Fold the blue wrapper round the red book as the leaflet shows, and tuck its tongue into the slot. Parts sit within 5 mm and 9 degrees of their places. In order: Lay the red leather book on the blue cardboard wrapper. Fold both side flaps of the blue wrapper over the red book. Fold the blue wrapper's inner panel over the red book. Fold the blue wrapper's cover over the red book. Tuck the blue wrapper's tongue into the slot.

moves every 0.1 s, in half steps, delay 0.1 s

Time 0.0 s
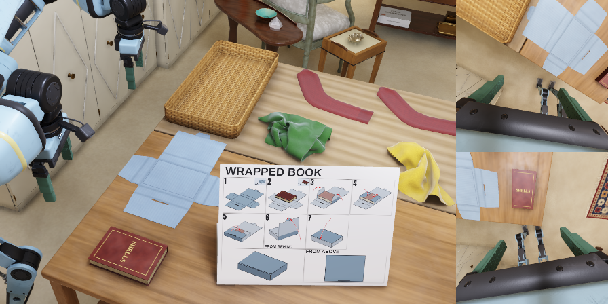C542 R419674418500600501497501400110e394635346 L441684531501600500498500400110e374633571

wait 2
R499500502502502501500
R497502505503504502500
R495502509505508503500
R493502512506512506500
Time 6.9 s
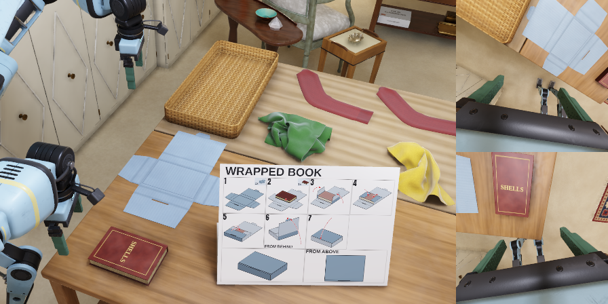C542 R420712412500600500498500400110e396647339 L441684531501600500498500400110e374633571

L496496519499492497500
L494496522499490497500e482496508
L491494527499488497500e478496510
L488494532498486496500e472502516
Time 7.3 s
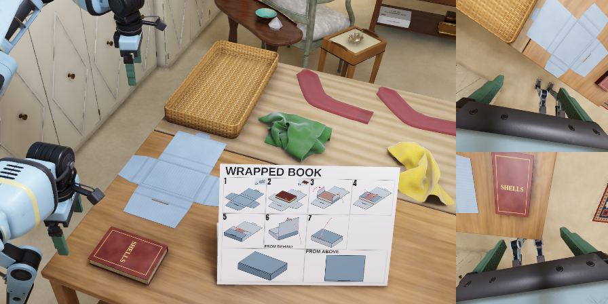C542 R420712412500600500498500400110e396647339 L440683535503600499503499400110e371633573

L488494537498484496500e471506518
L487496539496484495500e468506519
L485496542496482495500e466508520
L482498543495480497500e462514522
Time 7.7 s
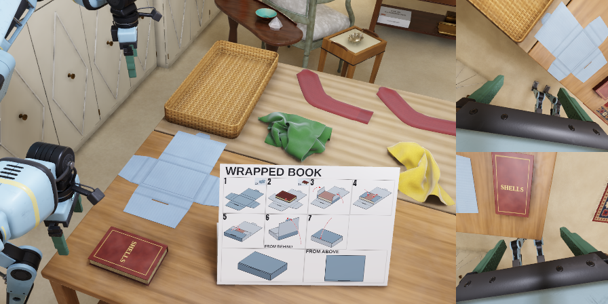C542 R420712412500600500498500400110e396647339 L438682543506600497515497401110e364634577

L481502542493480496500e461518524
L479504541491480495500e458520524
L477508540491478495500e458526524
L478512538489478496500e459530523
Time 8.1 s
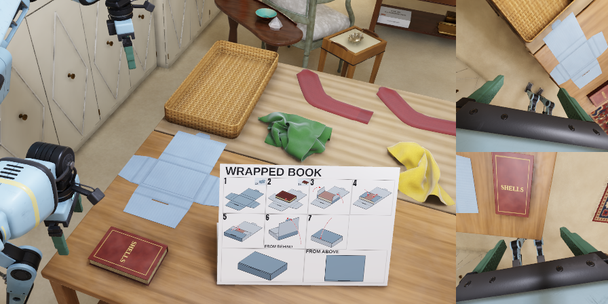C542 R420712412500600500498500400110e396647339 L433682552510599493529490405110e356638582

L478516534488478497500e462534522
L480520528486480497500e464540523
L482524520484480496500e466546522
L486526513483482497500e475550520
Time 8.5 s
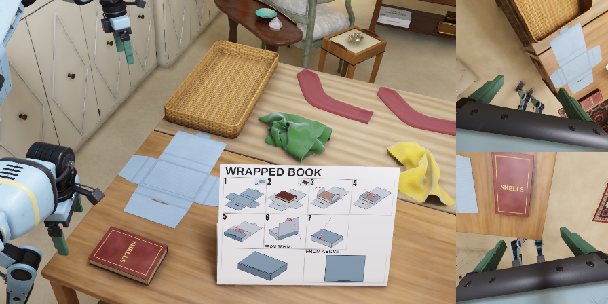C542 R420712412500600500498500400110e396647339 L429685560515598486544480412110e347646587

L488530505482484499500e481552517
R500500500 L493532496481486501500e487558515
L497534485479488500500e493558512
L502534476479490500500e497558510
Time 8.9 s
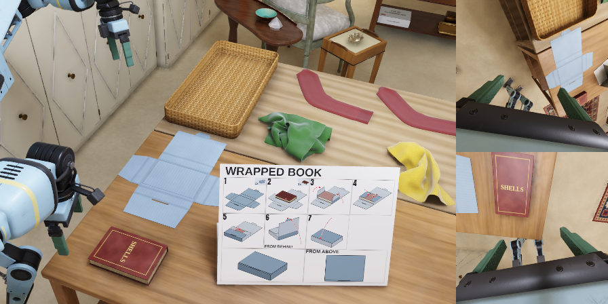C542 R420712412500600500498500400110e396647339 L426692561519595474554468422110e342658591

L506536466481494501500e508560507
L506540457482500503500e517562503
Re500500500 L507544451484506504500e525560501
L508544442487508506500e534558497
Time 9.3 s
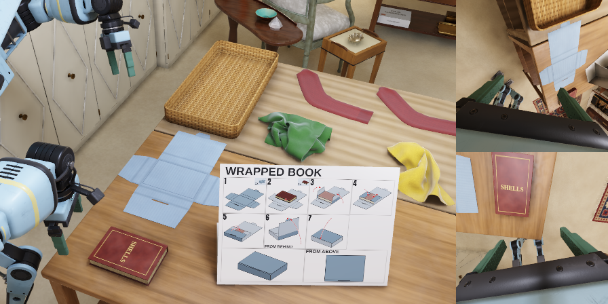C542 R420712412500600500498500400110e396647339 L427700554519590461558457430110e344671593

L512538431488512505500e544554491
L513534425490514506500e548546488
L511526421493516505500e549536487
L510520418496518502500e557530482
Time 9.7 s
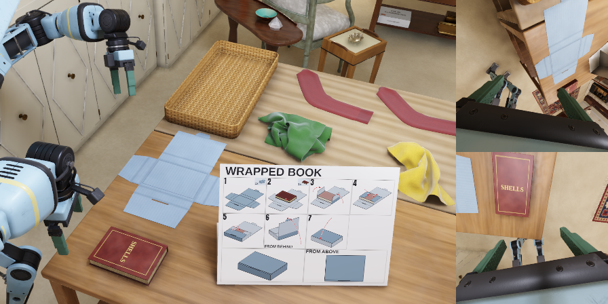C542 R420712412500600500498500400110e396647339 L429708540512587452554454430110e353683591

L509516415499520502500e561524478
L508512414501522503500e565514475
L504508417503522502500e563504474
L502502420504522500500e563496471
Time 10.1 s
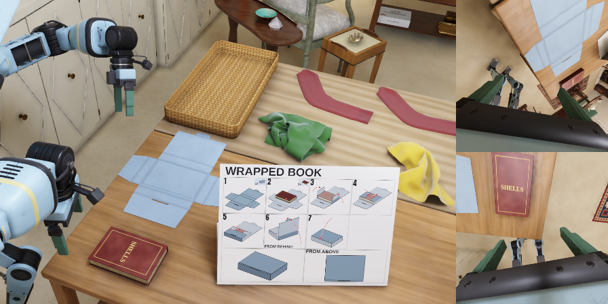C542 R420712412500600500498500400110e396647339 L431712522502586450544454423110e366688586

L498500423507522500500e561490470
L495500428511522497500e560484468
L494498434514520496500e555480469
L494498441515518497500e554472466
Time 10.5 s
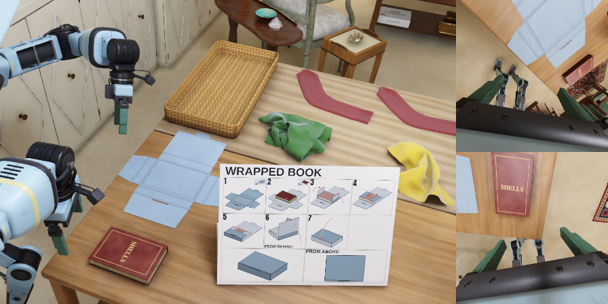C542 R420712412500600500498500400110e396647339 L431713505494589455530459414110e380686579

L492498449516518496500e549468466
L491498456516518496500e545464466
L491498460516516496500e539464467
L493498468517514494500e535462467
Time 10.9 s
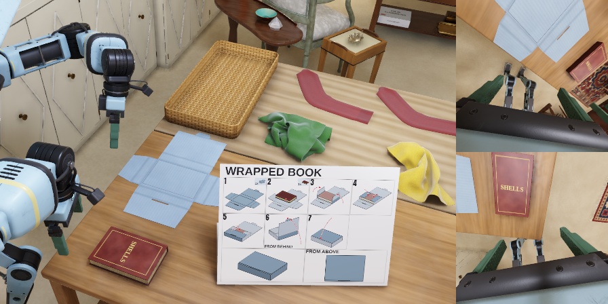C542 R420712412500600500498500400110e396647339 L429712493492594468517469406110e391679572

L493500475517512494500e527460474
L493500480517510494500e525462473
L496498484517510494500e522464473
L495498488516508493500e518462473
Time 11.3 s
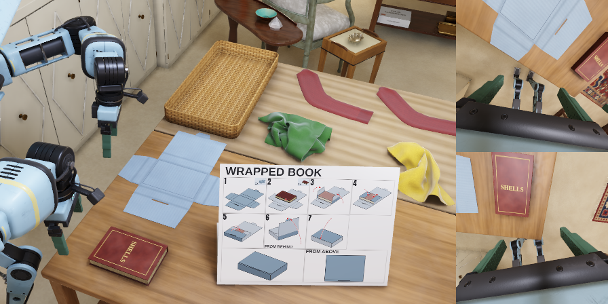C542 R420712412500600500498500400110e396647339 L427712487493598481507482402110e397671565

L498498492515506495500e514464480
L499500495512506495500
Re500504500 L498500496512506495500e510478483
L498496499510504494500
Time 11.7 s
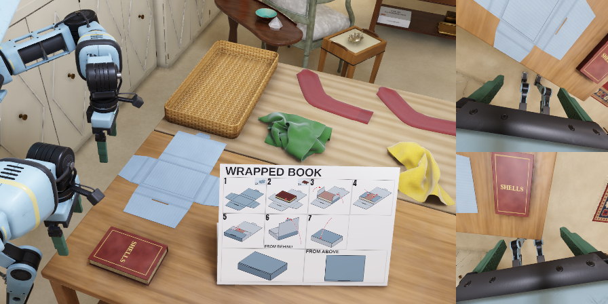C542 R420712412500600500498500400110e396647339 L426712485497600493501493400110e401664560

L498500499508502498500e504478489
L500500500505502499500
L502498501504502498500
L500500500
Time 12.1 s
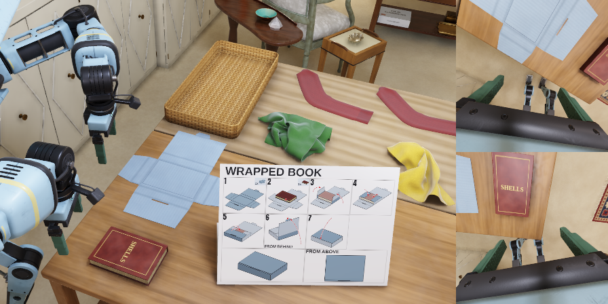C542 R420712412500600500498500400110e396647339 L426712485500600499498499400110e402660558

hold
hold
hold
B501503498
B503507495
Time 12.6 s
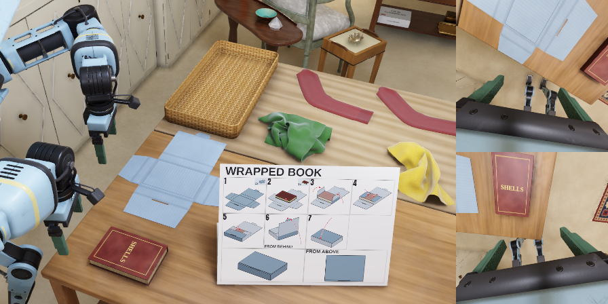C542 R420712412500600500498500400110e396647339 L426712485500600500498500400110e402659558

B505512492
B506516490
B507520488
B509523486
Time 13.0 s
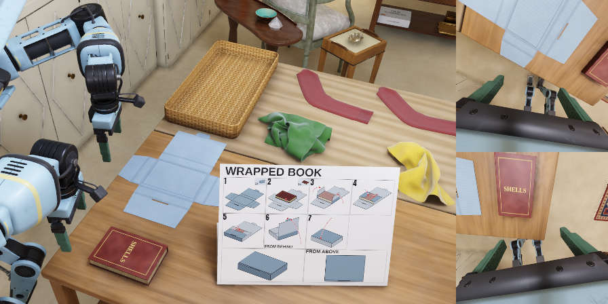C542 R421712415500600500495500400110e396647342 L430712487500600500495500400110e406659560

B510526483
B511529481
B513531480
B514533479
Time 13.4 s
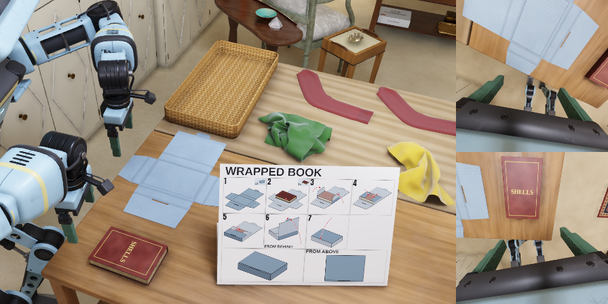C542 R424712421500600500490500401110e395647349 L437712493500600500490500401110e416659567

B514535477
B514537476
B515538476
B515538476
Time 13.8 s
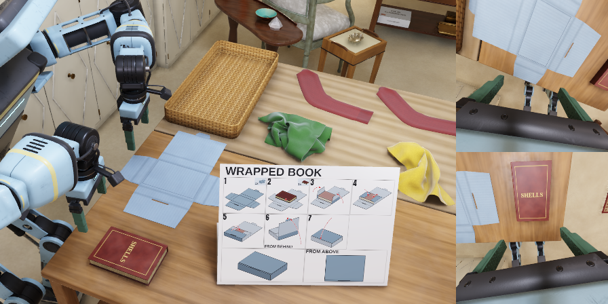C542 R429712429500600500483500401110e395647359 L446712500500600500483500401110e431659574

B515537476
B515536476
B514535477
B513534478
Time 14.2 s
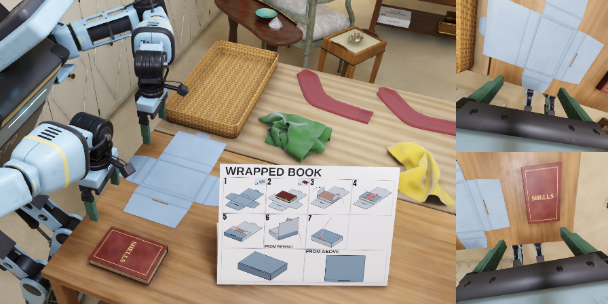C542 R435712437500600500476500403110e396647369 L457712506500600500476500403110e447659582

B513532480
B512530481
B511527483
B509524485
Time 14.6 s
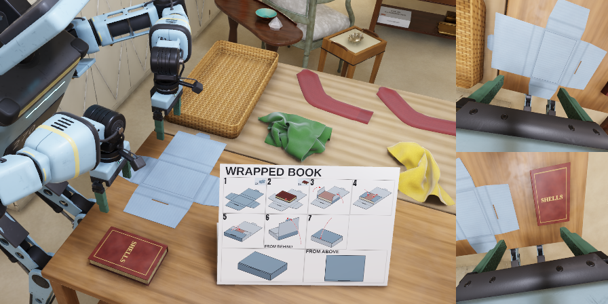C542 R440712443500600500470500405110e397647378 L467712511500600500470500405110e462659587

B508520487
B506516489
B505513492
B503509495
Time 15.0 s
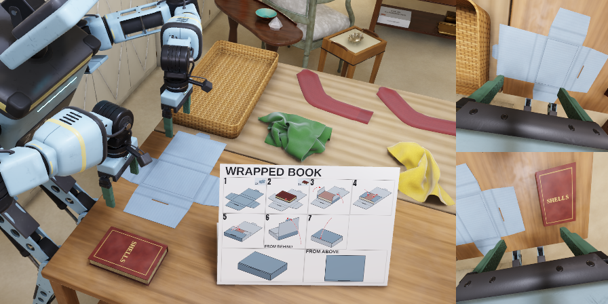C542 R443712447500600500466500406110e398647384 L472712513500600500466500406110e471660590

B502504497
hold
hold
hold
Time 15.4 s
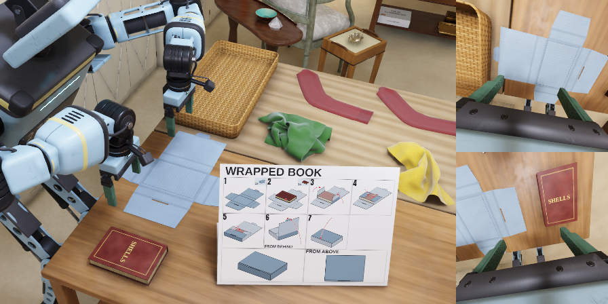C542 R444712447500600500466500406110e398647386 L474712513500600500466500406110e474660590

hold
hold
hold
R500504496 L501504498
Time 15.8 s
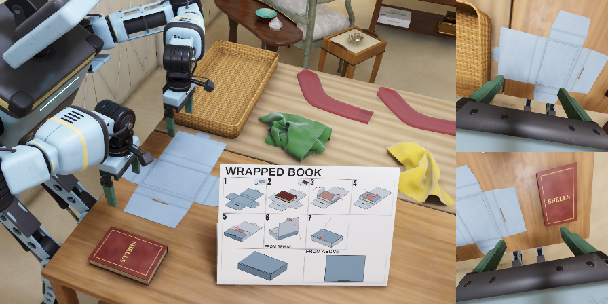C542 R444712447500600500466500406110e398647385 L474712514500600500466500406110e474660590

R503520479498500496500 L505524487
R506542457495500493500 L510546474500498500500
R509556440494500490500 L513562461
R509562432493500489500 L515570458500498500500
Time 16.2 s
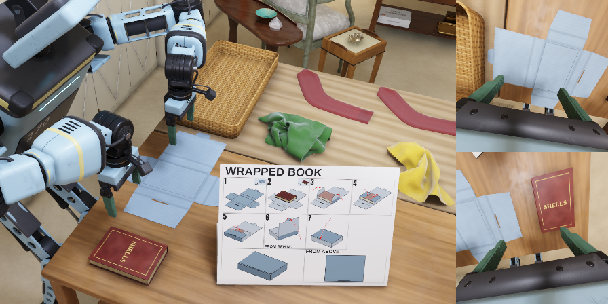C542 R445718441504600498466499406110e396650383 L475719510500600500466500406110e475662588

R510566430493500489500 L515572458500498500500
R510564434493502489500e468528475 L516570461e509532457
R507552444494502490500 L513558466e507522460
R505538459495500493500 L510542474498498499500
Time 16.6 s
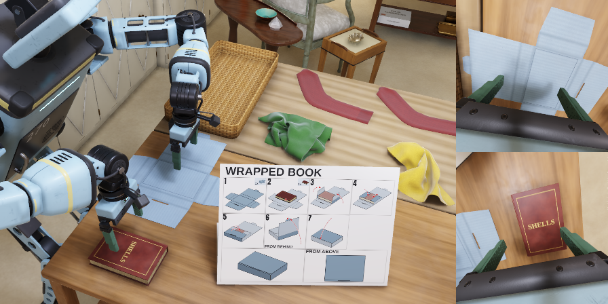C542 R447732426512599492465497406110e390657377 L478734501500600500467500405110e478670578

R502522476496500495500 L506524485
R502508489 L503512495
hold
R500500500
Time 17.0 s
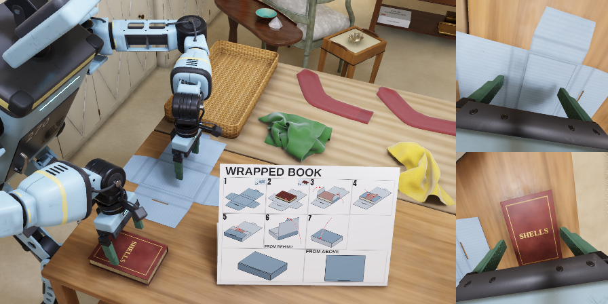C542 R447736421515598490465496406110e387660375 L480739498500600500468500405110e478672574

hold
hold
R500502500 L495526501
R502504501 L490548501
R503506499 L492546502
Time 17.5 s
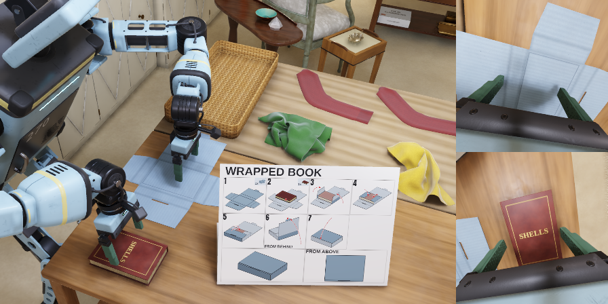C542 R447736421515598490465496406110e387660375 L479743498500600500468500405110e478674574

L496530500
R500504500 L493516489
R500504500 L490506478
R501506498500498500500 L490506473
